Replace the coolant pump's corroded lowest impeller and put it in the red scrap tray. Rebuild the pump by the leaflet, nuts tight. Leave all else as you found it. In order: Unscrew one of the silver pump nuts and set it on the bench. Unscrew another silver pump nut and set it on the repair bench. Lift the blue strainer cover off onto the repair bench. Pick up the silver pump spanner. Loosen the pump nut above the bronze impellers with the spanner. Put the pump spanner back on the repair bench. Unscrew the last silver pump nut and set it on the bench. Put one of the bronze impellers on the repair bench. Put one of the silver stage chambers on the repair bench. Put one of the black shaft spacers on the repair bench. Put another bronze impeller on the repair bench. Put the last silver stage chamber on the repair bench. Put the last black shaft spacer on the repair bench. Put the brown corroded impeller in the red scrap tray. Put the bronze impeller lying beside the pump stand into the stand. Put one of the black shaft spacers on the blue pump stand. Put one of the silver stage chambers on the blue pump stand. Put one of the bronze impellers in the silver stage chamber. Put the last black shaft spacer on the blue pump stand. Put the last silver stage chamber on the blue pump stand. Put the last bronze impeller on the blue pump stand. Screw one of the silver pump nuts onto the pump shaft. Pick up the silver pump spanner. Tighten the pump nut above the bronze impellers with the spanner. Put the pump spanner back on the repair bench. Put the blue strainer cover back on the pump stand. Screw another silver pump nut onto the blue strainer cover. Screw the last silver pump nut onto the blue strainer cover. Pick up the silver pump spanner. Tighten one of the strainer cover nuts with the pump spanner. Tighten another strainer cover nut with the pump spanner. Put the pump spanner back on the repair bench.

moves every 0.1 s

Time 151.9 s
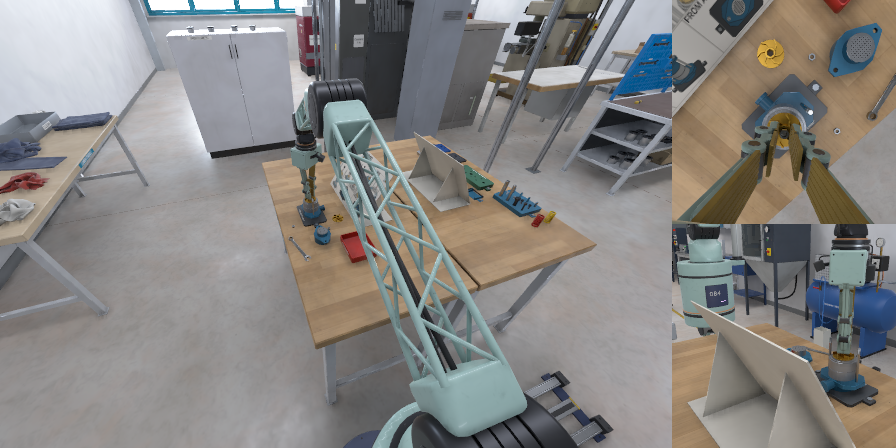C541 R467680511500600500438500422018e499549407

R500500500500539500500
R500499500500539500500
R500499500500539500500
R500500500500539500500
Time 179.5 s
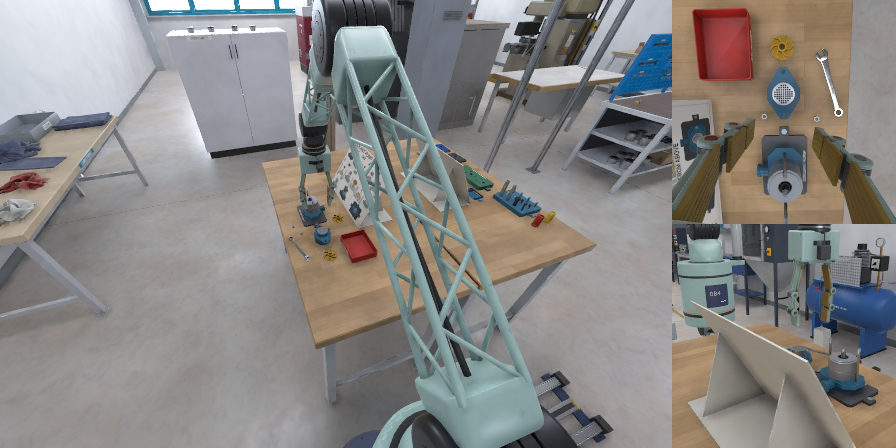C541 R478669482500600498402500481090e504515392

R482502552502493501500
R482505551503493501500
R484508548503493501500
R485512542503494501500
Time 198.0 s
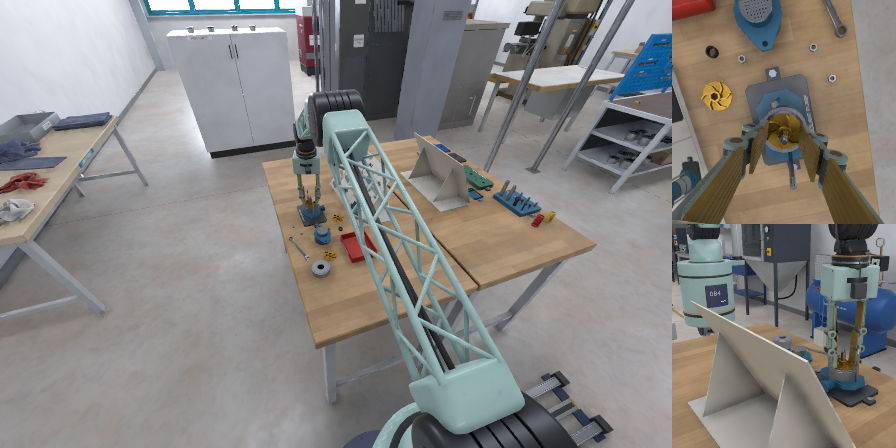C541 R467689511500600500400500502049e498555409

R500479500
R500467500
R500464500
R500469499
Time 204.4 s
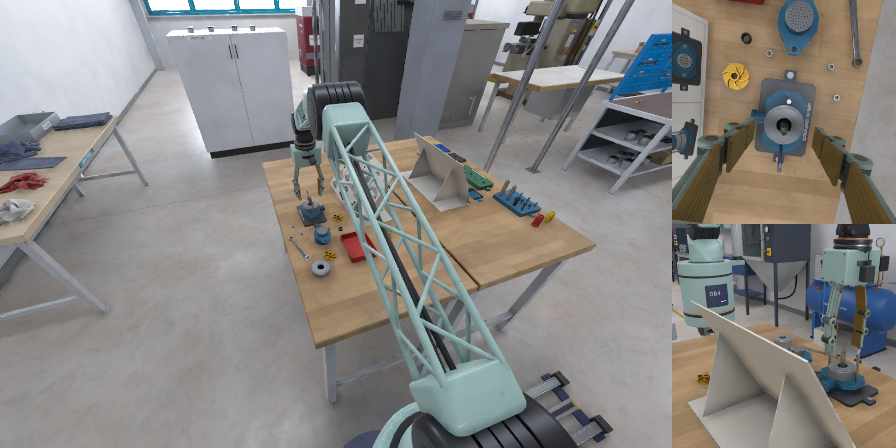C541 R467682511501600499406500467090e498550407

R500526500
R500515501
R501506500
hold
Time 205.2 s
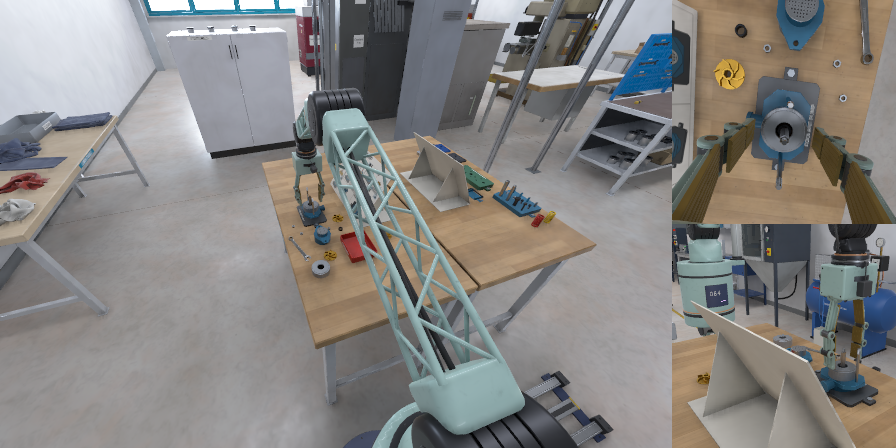C541 R467690511500600500406500467090e498554409

R500522500
R500516500
R500507500
hold
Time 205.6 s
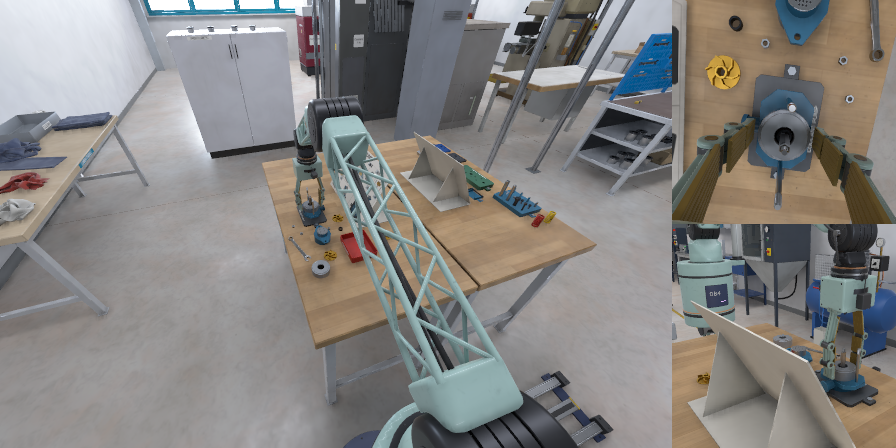C541 R467696511500600500406500467090e498559410

hold
R500499500500499500477
hold
hold
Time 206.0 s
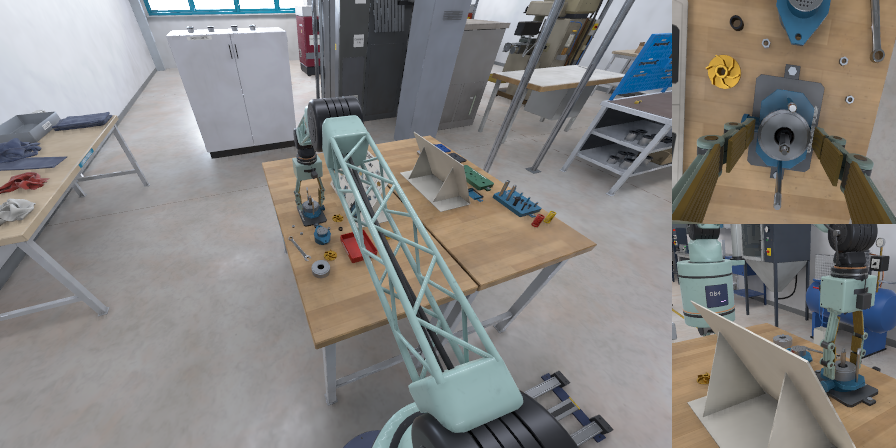C541 R467696511500600500406500466087e498559410

hold
hold
hold
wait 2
R500490500500500500490
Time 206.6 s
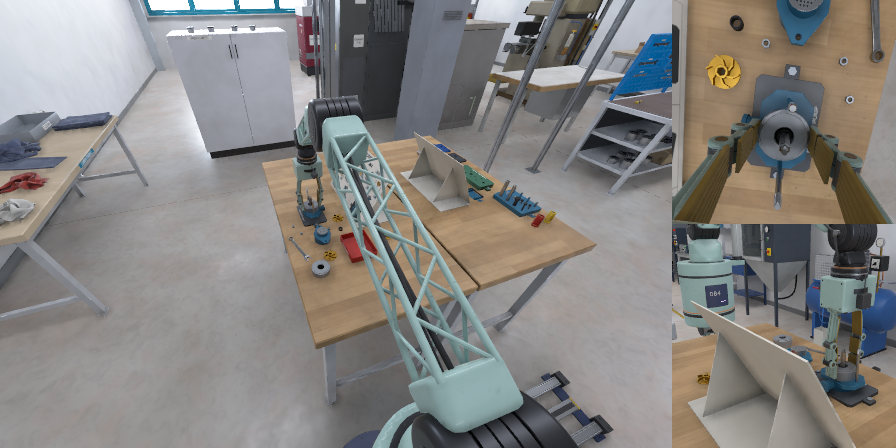C541 R467695511500600500406500466074e498559410

R500478500
R500464500
R500459500
R500459499
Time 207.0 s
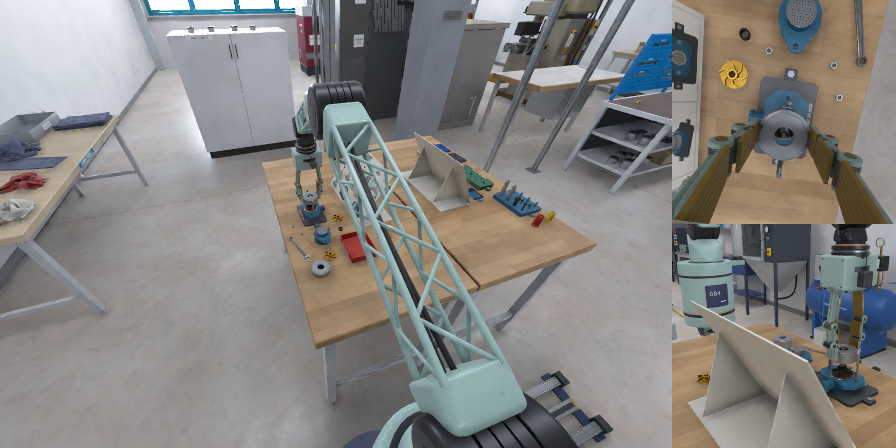C541 R467681511500600501406500466074e499550407

R500462500
R501472498
R503482495
R508489484
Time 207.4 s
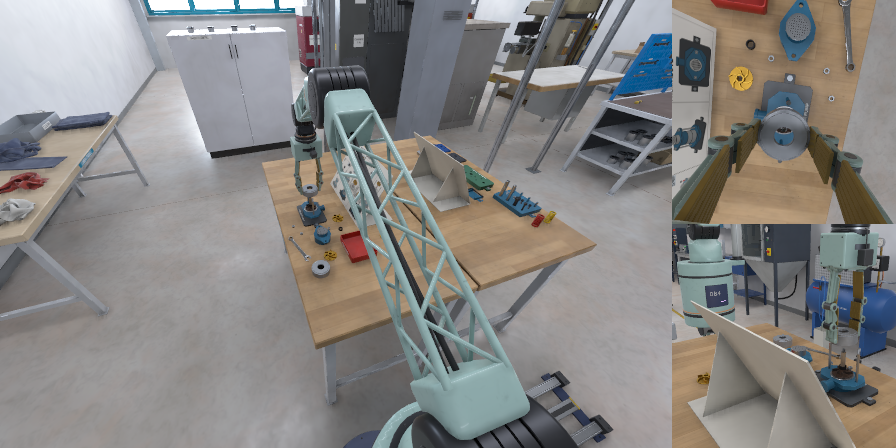C541 R468671510500600500406500466074e500542404

R512491472
R516492463
R519493458
R521495454
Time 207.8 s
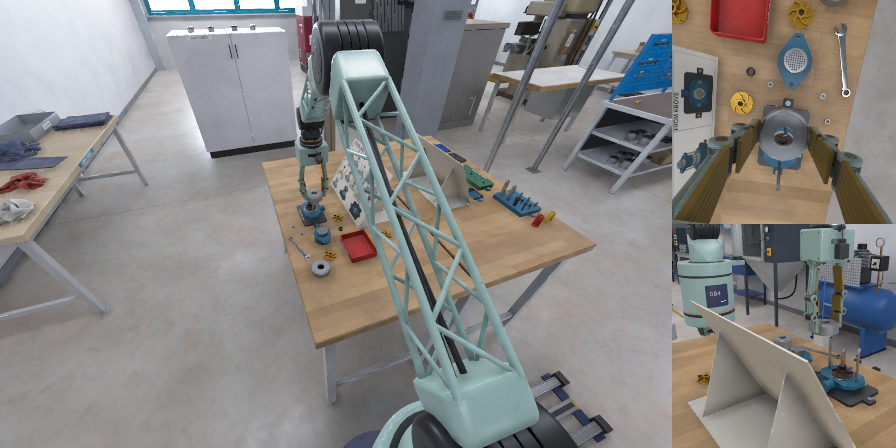C541 R476668492499600502406500466074e503523396

R522496451
R522497451
R522497451
R522498451
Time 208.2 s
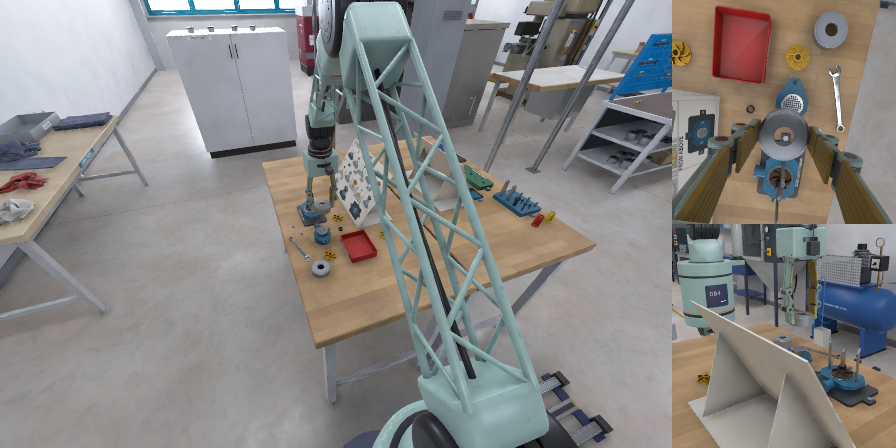C541 R485667471499600503406500466074e508505386

R522500451
R522502451
R522504451
R522507452
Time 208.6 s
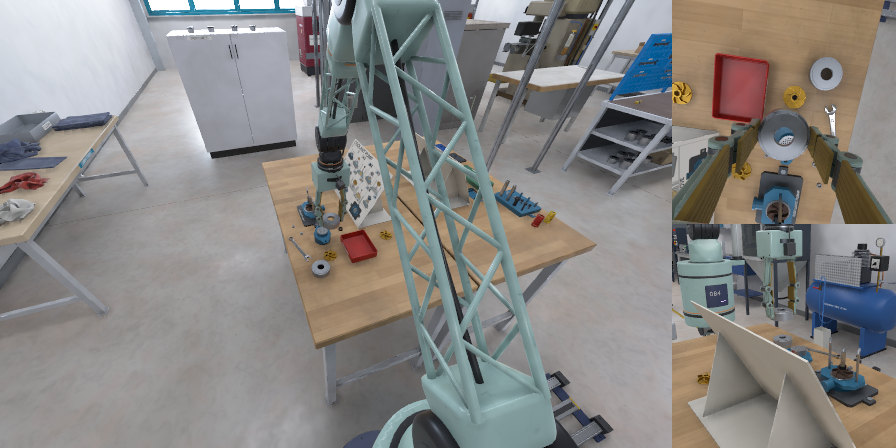C541 R495669449499600502406500466074e513493377

R522510452
R521514453
R520518454
R519524458
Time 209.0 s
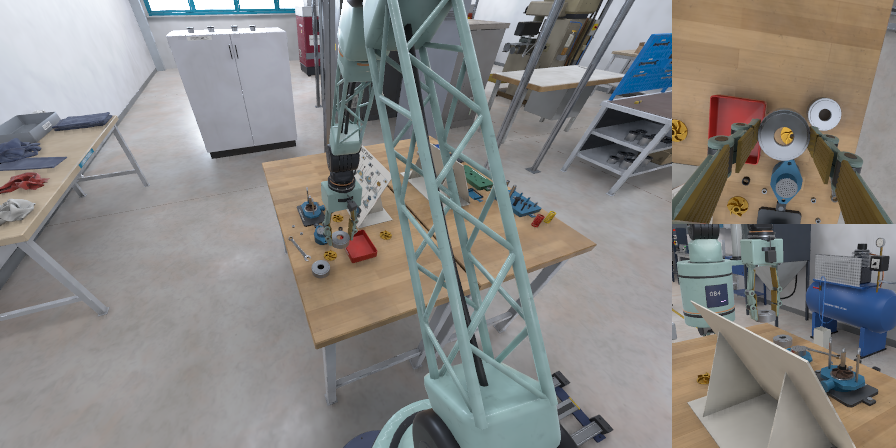C541 R503675431499600502406500466074e517488373

R518530461
R515538468
R511543475
R507543484
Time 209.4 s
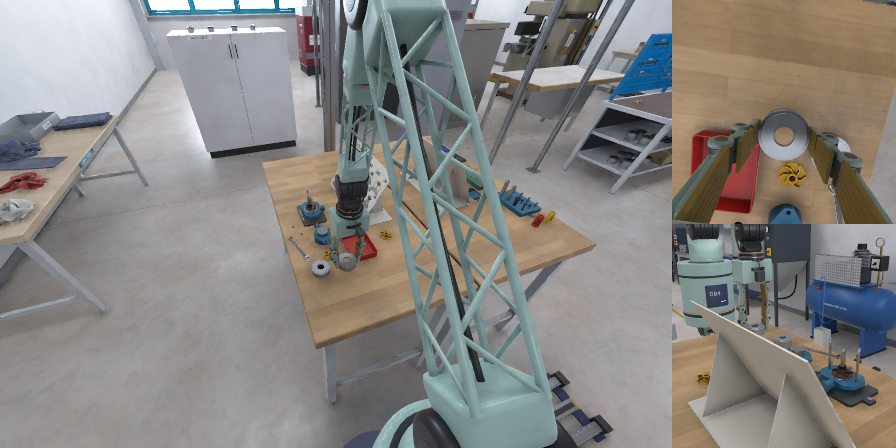C541 R510694415500600500406500466074e518495380

R504539491
R501529496
R500517499
R500506499
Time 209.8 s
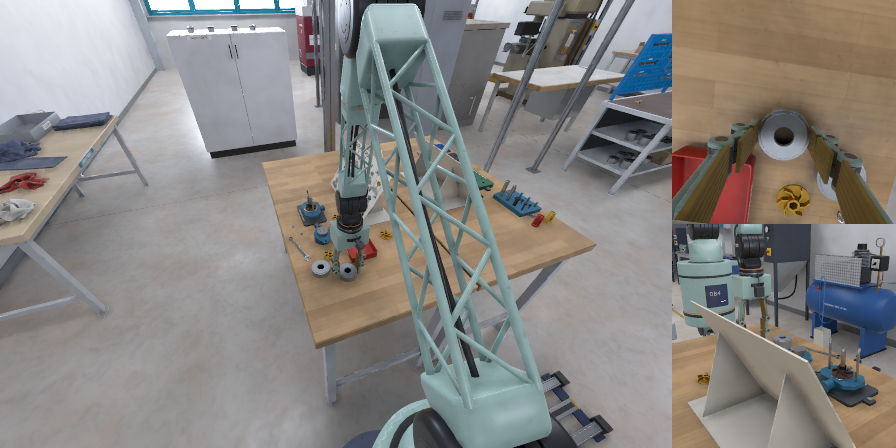C541 R511706414500600499406500466074e516506388

hold
hold
R500500500500501500512
hold
hold
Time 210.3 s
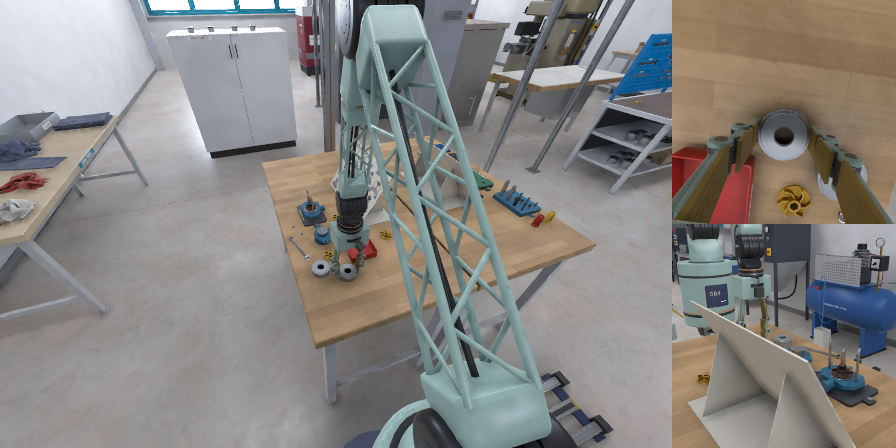C541 R511706414500600500406500467079e516506388

hold
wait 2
R500499500
R500489500
R499477502
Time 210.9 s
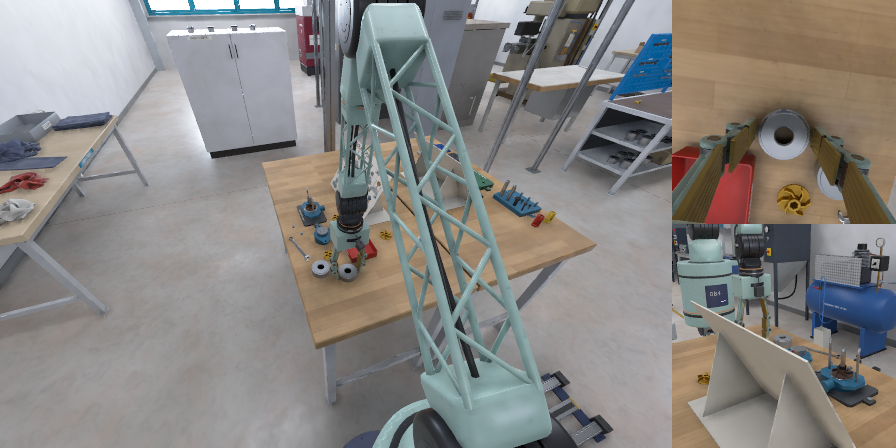C541 R511704414500600500406500467086e516504387

R497464507
R493458514
R489457523
R486462532
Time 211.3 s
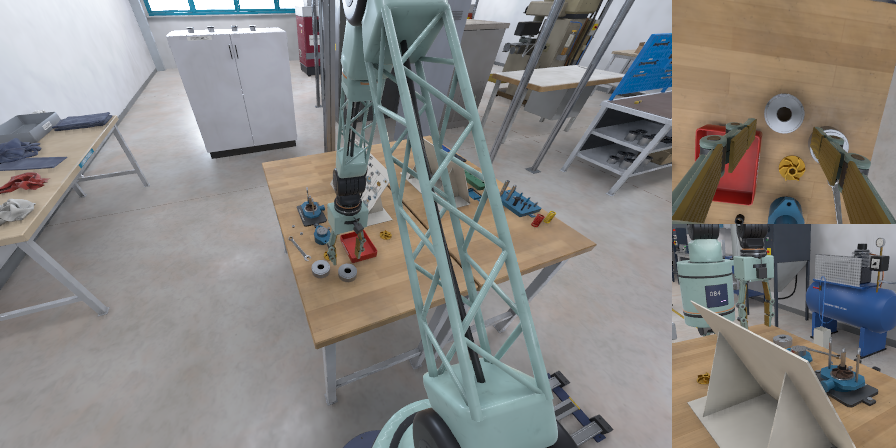C541 R508686420500600500406500467086e517492378

R483469540
R481475543500500500460
R479480546500500501460
R479485548500500501460
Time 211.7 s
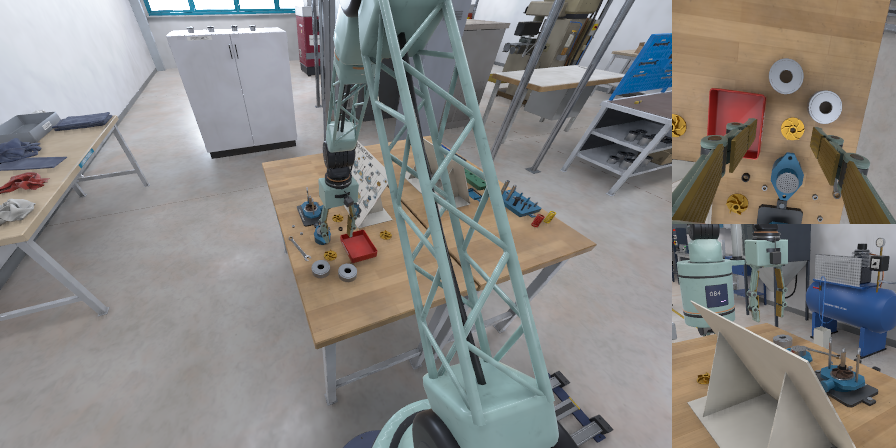C541 R501676435500600499406500467085e515491376

R478489549501500500460
R478492549502500500466
R477494550
R478496549
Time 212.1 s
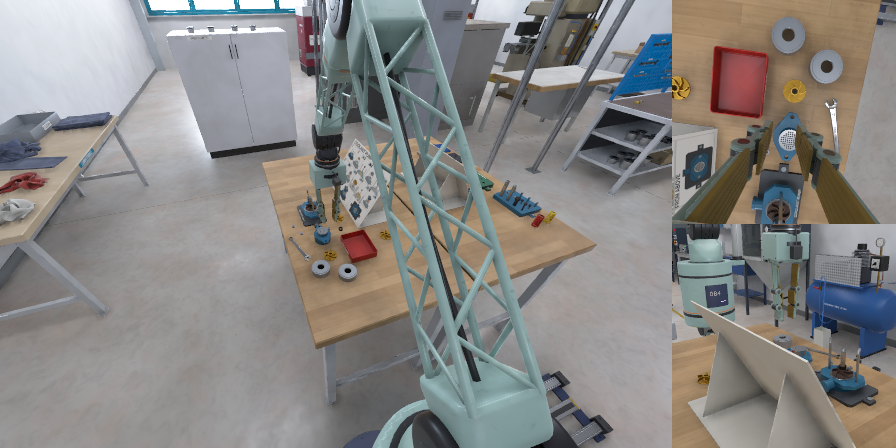C541 R490670459501600498406500467032e511500382

R478498550
R478500550
R478502550
R477502550
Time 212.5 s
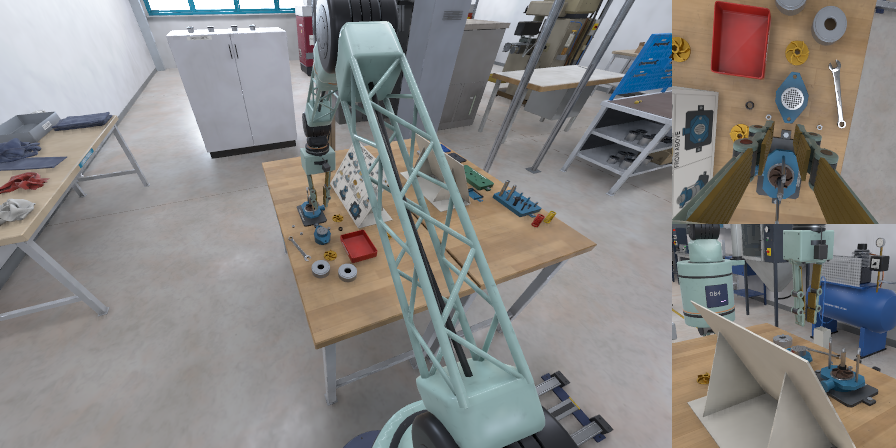C541 R481669481501600498406500467032e506514391

R477503550
R478505550
R479508547
R481510543
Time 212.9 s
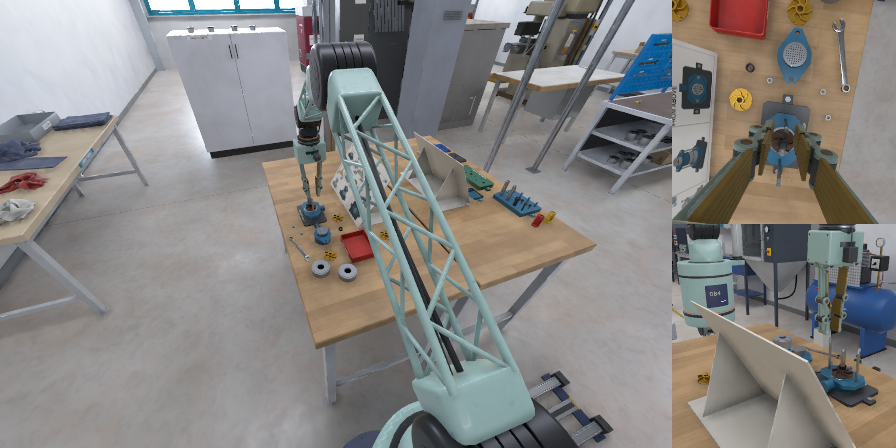C541 R471670502501600498406500467032e501534401

R486513532
R492517519
R497524508
R499531503
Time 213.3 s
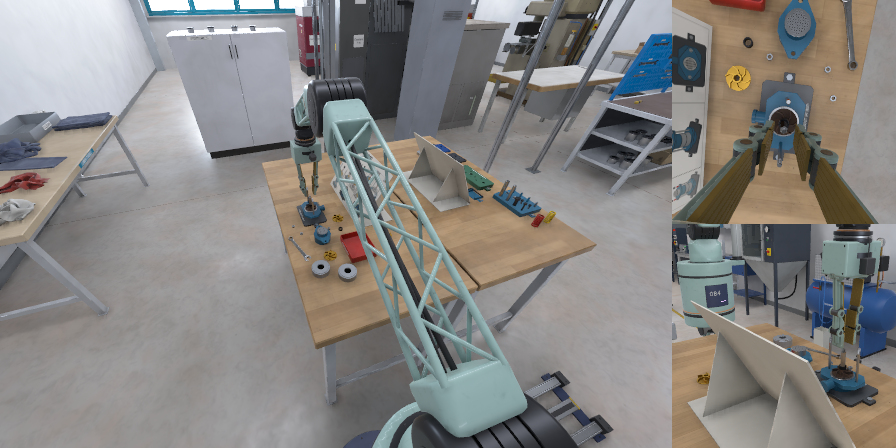C541 R467677511501600499406500467032e499549407

R500530501
R500523500
R500511501
R500504500
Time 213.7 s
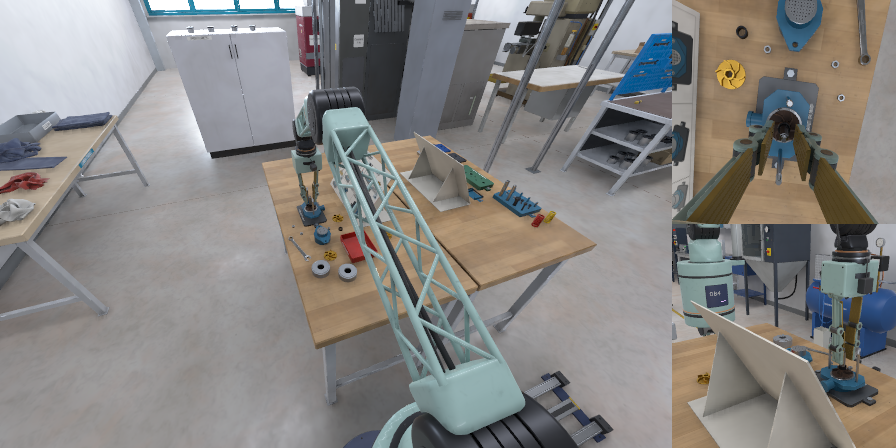C541 R467687511500600500406500467032e498554408

hold
R500500500
R500501500
R500507500
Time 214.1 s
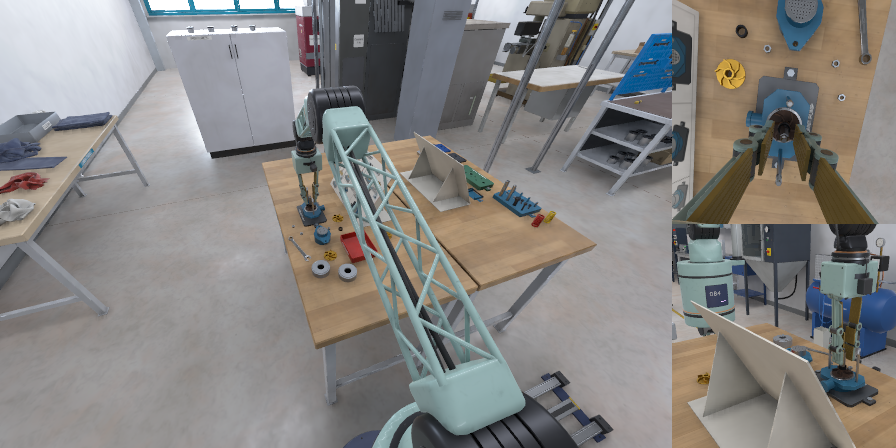C541 R467687511500600500406500467032e498553408

R500513499
R500515499
R500511499
R500505500
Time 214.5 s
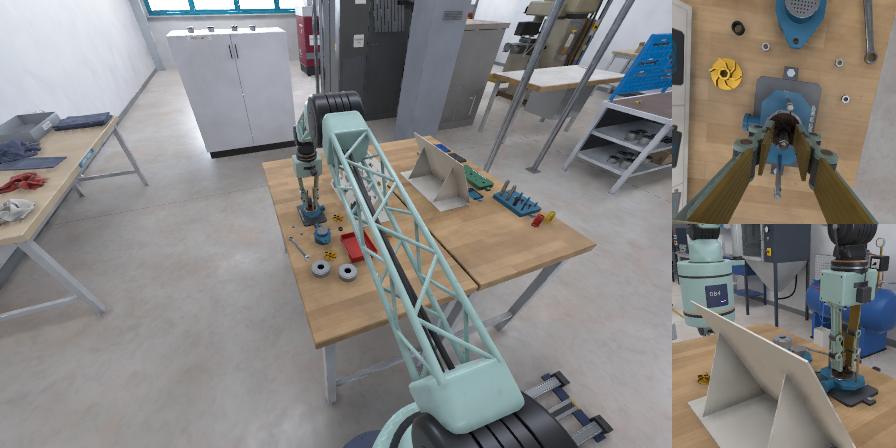C541 R467692511500600500406500467032e498556409

hold
hold
R500500500500500500482
hold
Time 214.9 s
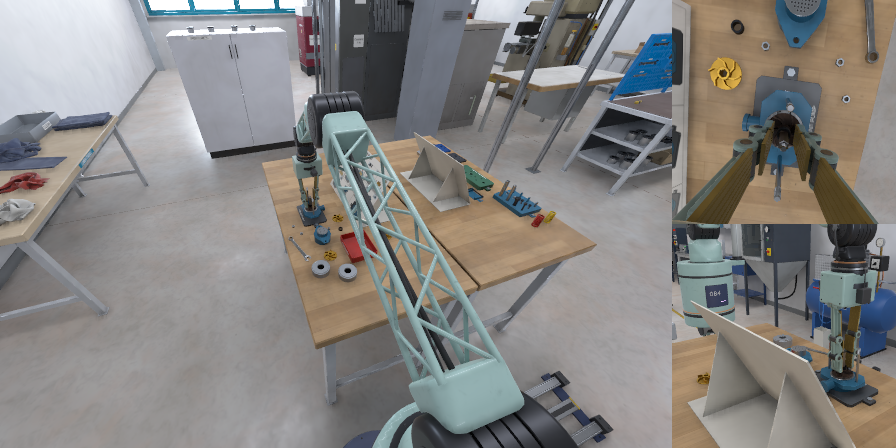C541 R467693511500600500406500467032e498556409

hold
hold
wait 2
R500500501500500500493
hold
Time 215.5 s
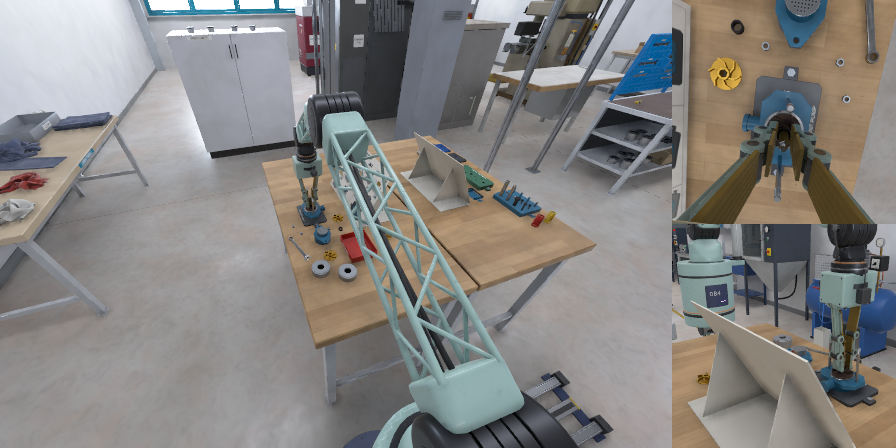C541 R467693511500600500406500467020e498556409

R500500500
hold
hold
R500489500
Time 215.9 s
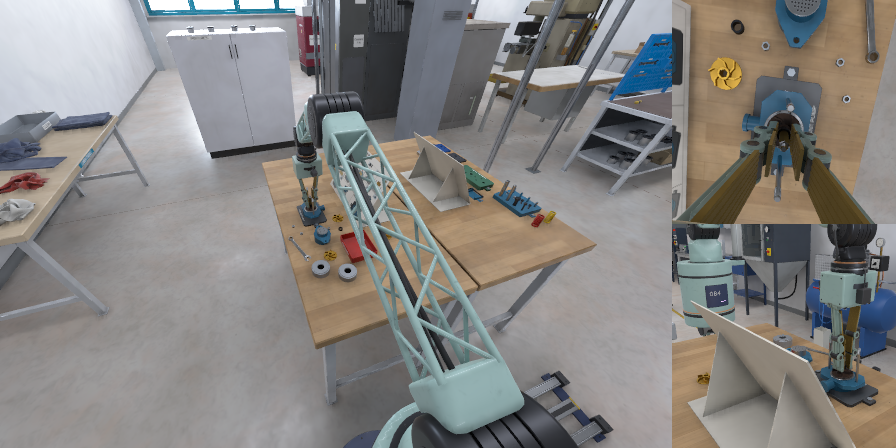C541 R467693511500600500406500467020e498556409

R500477500
R500465500
R500462500
R500465500
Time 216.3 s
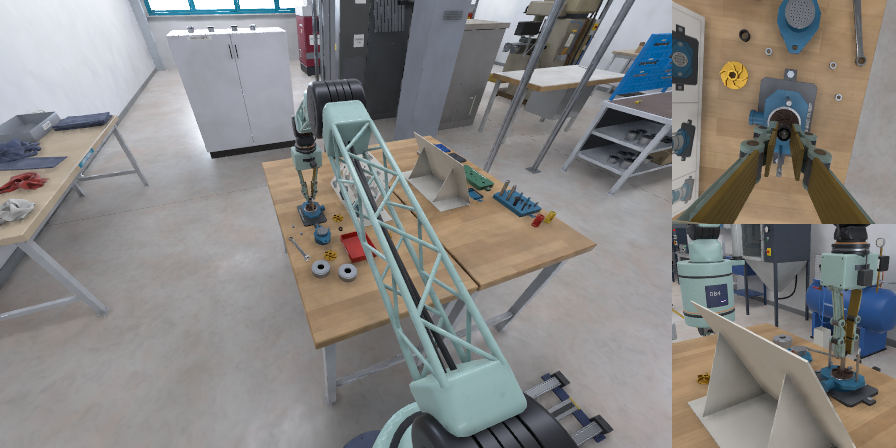C541 R467680511500600501406500467020e499548406

R502472499
R510483494
R519490487
R528492482
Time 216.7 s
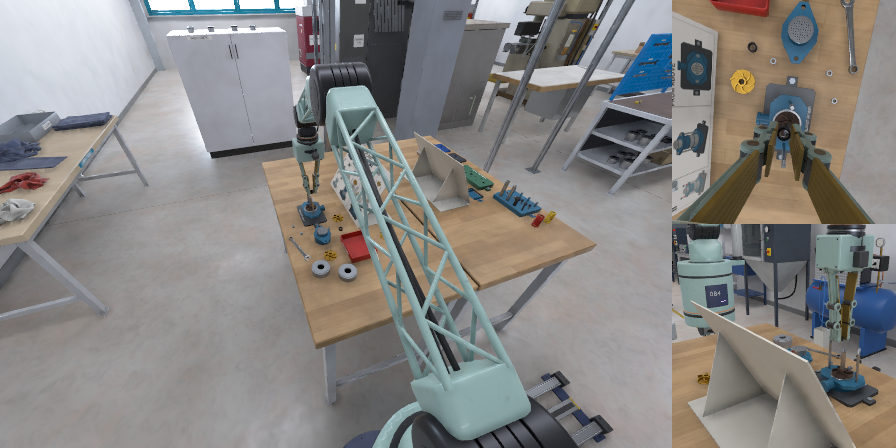C541 R471671508500600501406500467020e501539404

R535493477
R541496473
R545497471498500500500
R546498470
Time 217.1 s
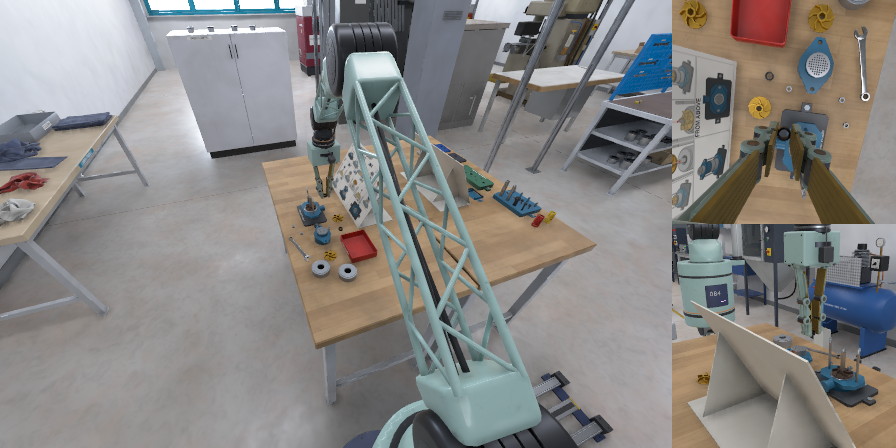C541 R489670497499600502406500467020e512522398

R547498470
R546500470
R547501470
R546503470
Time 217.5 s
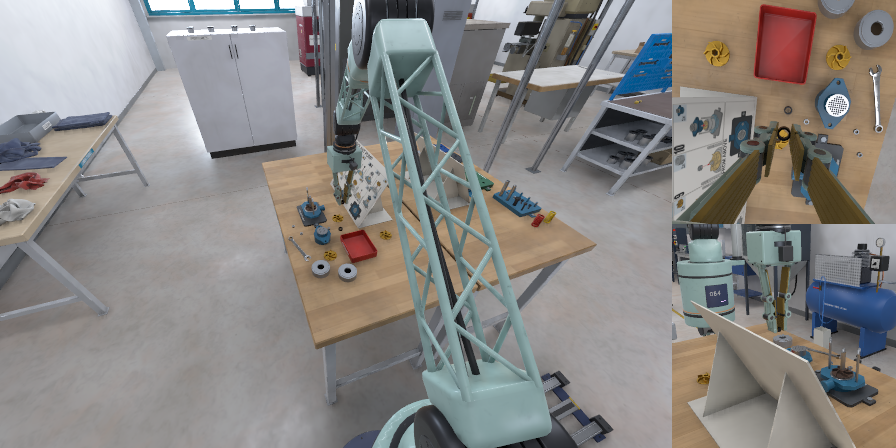C541 R509670483498600502406499467020e524510392

R546505471
R545508471
R545510471
R544514471
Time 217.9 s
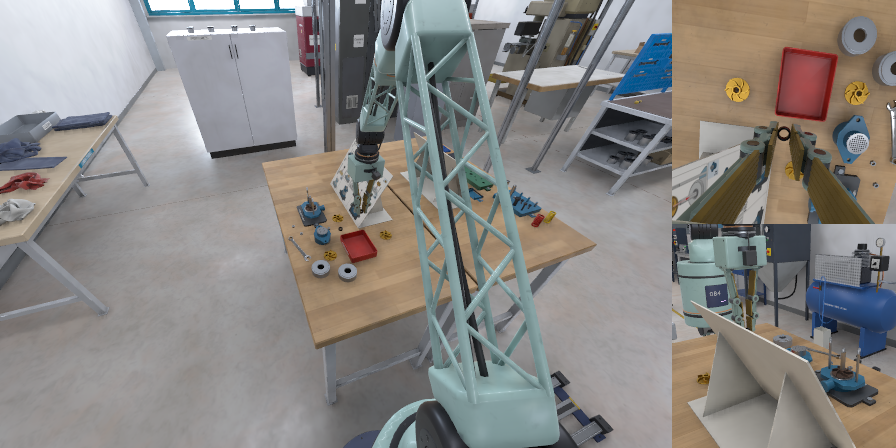C541 R529673470498600501406499467020e535503388

R543518472
R541524474
R538531476
R532539479
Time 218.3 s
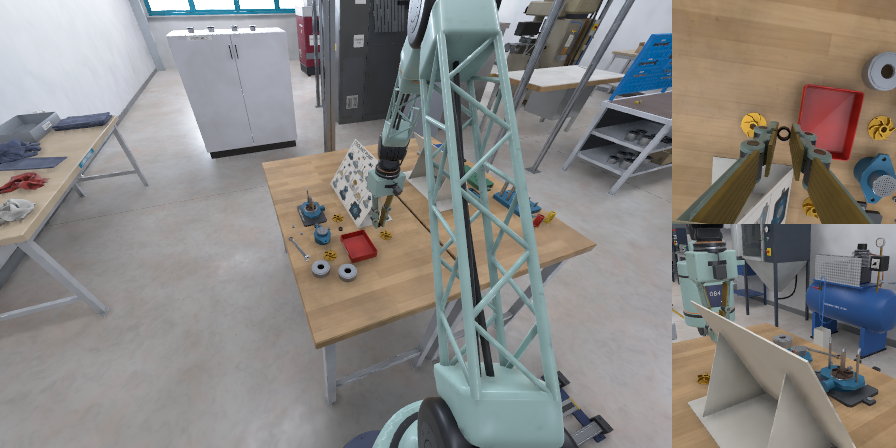C541 R547684458498600500406499467020e546503389

R525543483
R516545489
R509541494
R504531498
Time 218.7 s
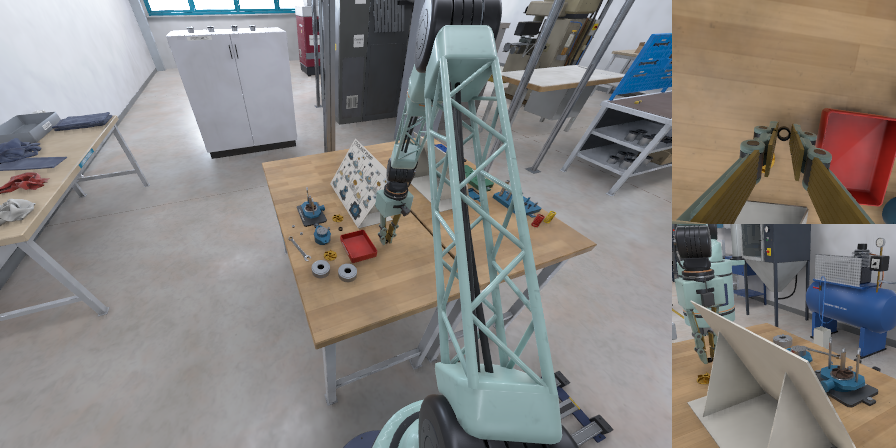C541 R555703453499600499406498467020e552515397

R501519499
R499508499
hold
hold
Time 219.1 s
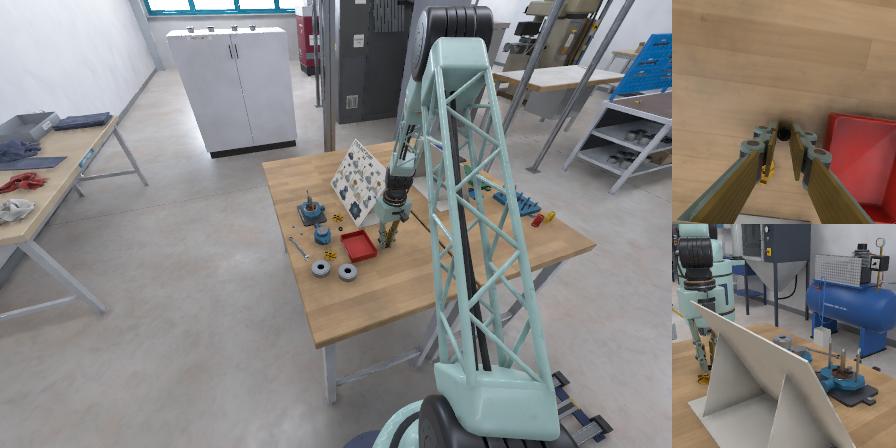C541 R555708453500600500406500467020e552518399

hold
R501501500500500500512
hold
hold
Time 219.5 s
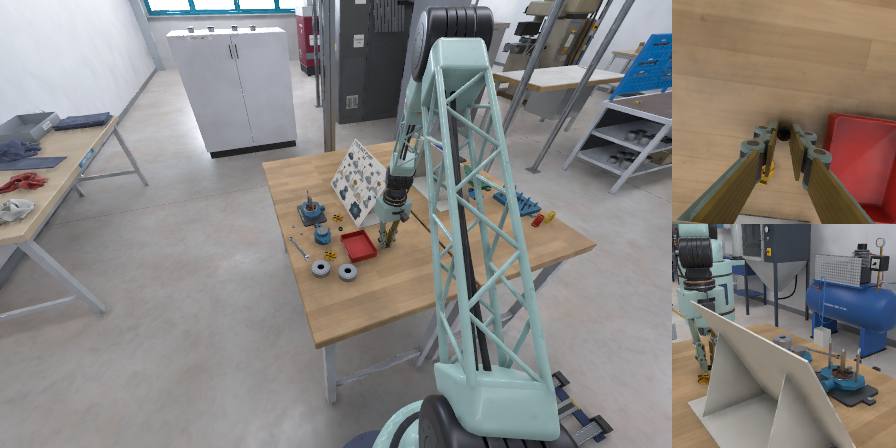C541 R555708453500600500406499467020e552518399

hold
hold
hold
R500494500
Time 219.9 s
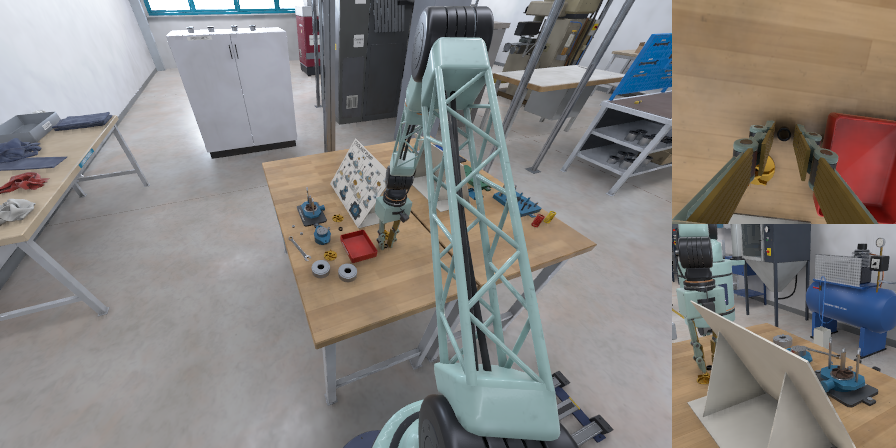C541 R555708453500600500406500467032e552518399

R500484500
R497469502
R491457506500501500500
R484453511
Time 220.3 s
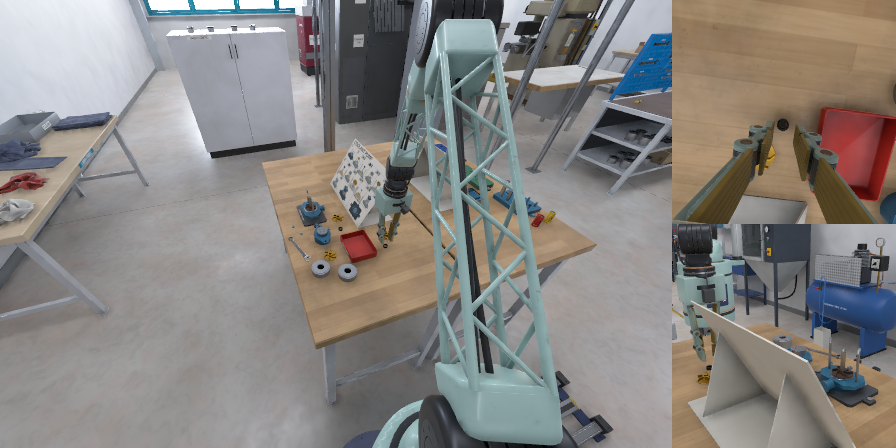C541 R553695454500600501405500468032e550509393

R476456516499503500500
R468463521499504500500
R462469524499504500500
R459476527499505500532
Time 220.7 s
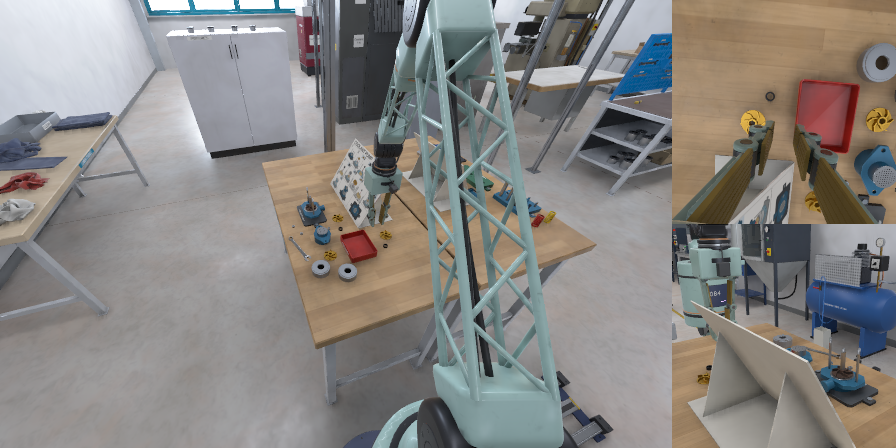C541 R541678462500600500404500472032e542502388

R456481529500505500500
R455486530500505501500
R454489530500505501500
R454493531500505501500
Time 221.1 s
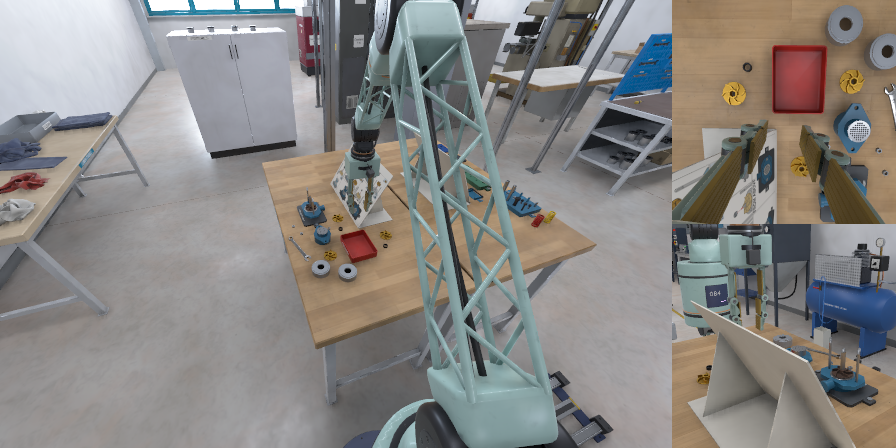C541 R522671475501600499402500480059e530506390

R453496531501505501500
R453497530502506501500
R453499530502506501500
R453500531501505501500
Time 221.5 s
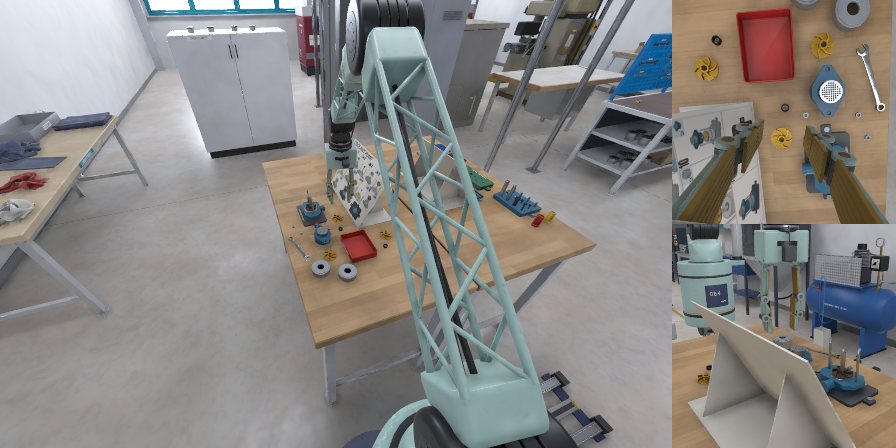C541 R504669487501600499401501488064e518515395

R454502531501505501500
R454503531502505501500
R453504530502505502500
R455506529502505502500
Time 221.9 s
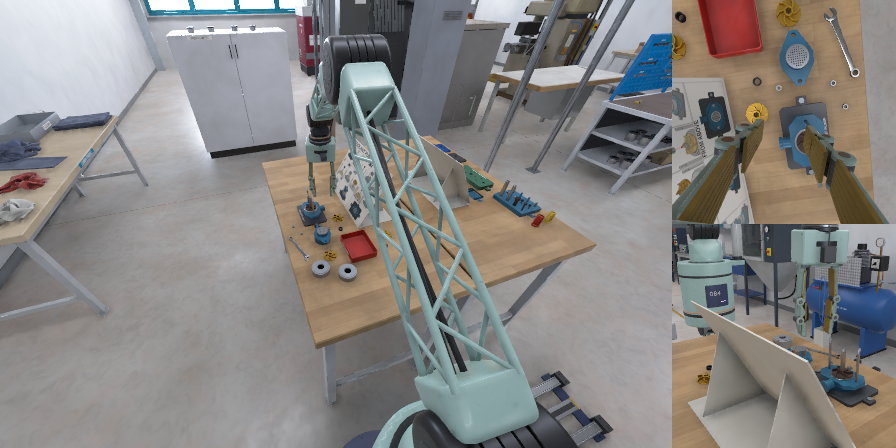C541 R481669502501600498400501497064e507531402

R459510528502505501500
R468513521502504501500
R481516512
R493523506
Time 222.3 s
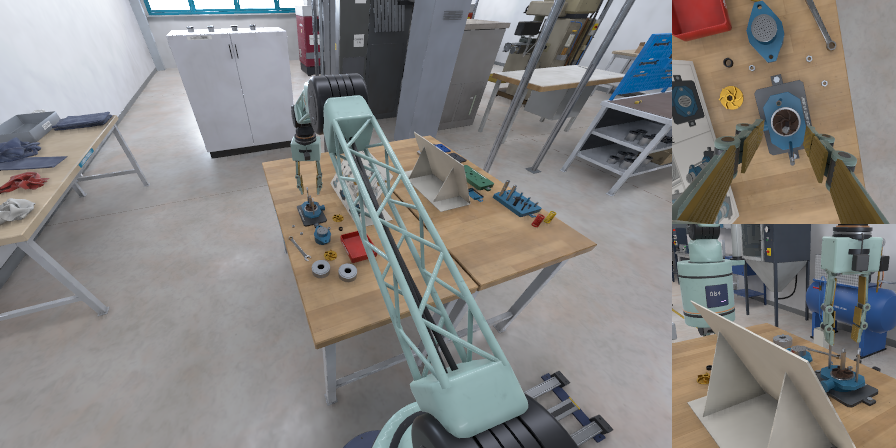C541 R468674510501600498400501502064e499547406

R498533503
R500536501
R500529500
R500516500
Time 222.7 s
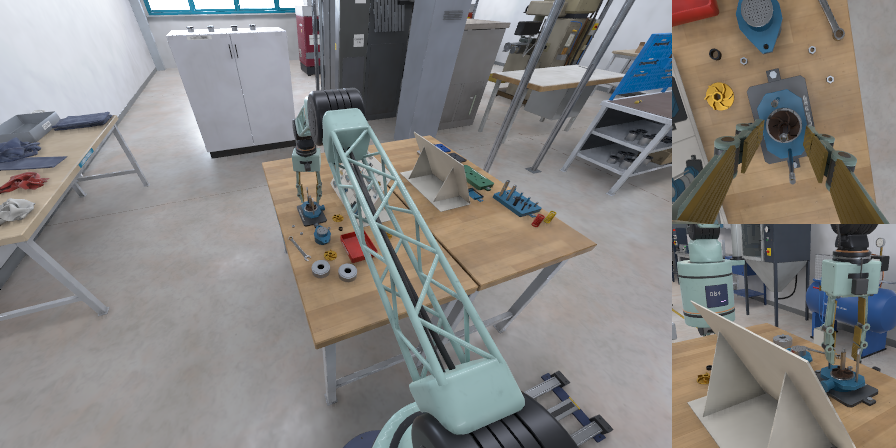C541 R467687511500600499400500502064e498555409

R500508500
hold
hold
hold
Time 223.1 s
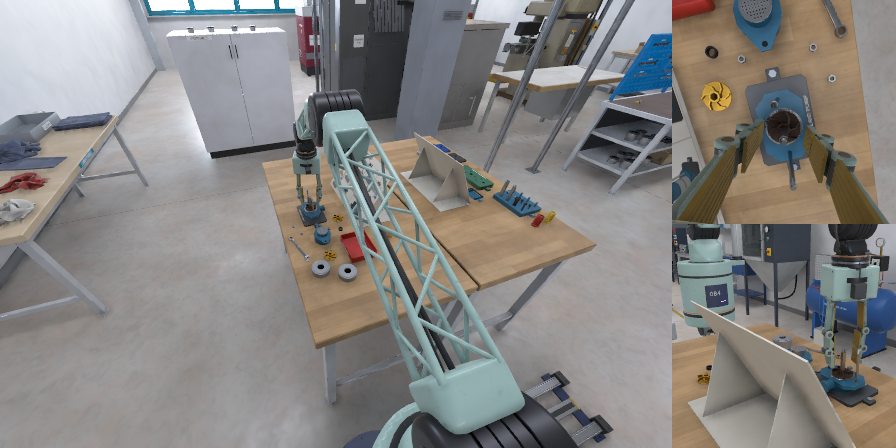C541 R467689511500600500400500502064e498555409

R500508500
R500515500
R500517500
R500512500
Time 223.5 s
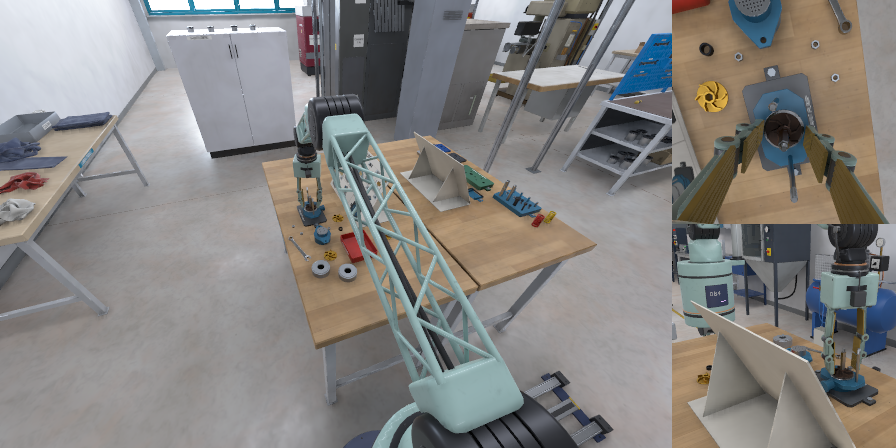C541 R467694511500600499400500502064e498558409

R501505500
hold
R500500500
R499499500501501500479
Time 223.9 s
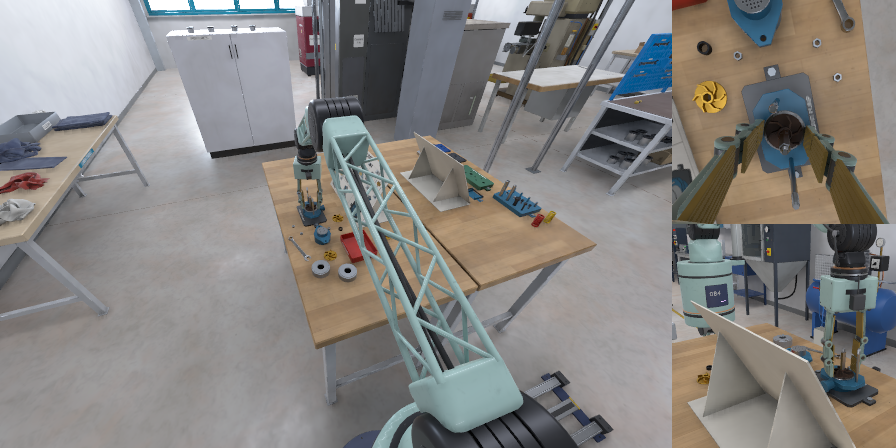C541 R467696511500600500400500502064e498559410

hold
R500500500500500500500
hold
hold
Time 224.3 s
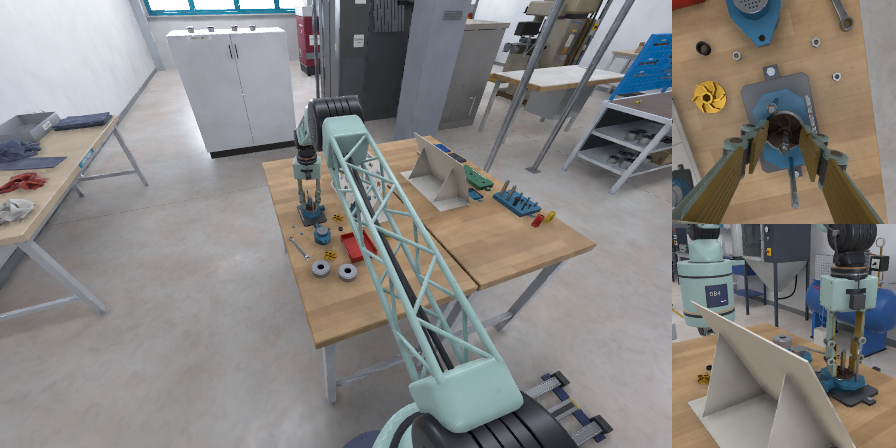C541 R467696511500600500400500503049e498559410

hold
R500500500500500500491
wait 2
R500490500
R500478500
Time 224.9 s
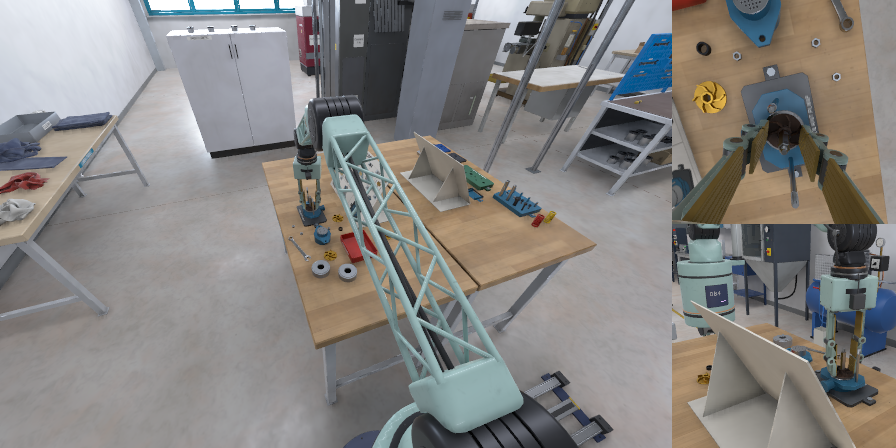C541 R467695511500600500400500503049e498558409

R500462500
R500454500
R500457500
R501465499
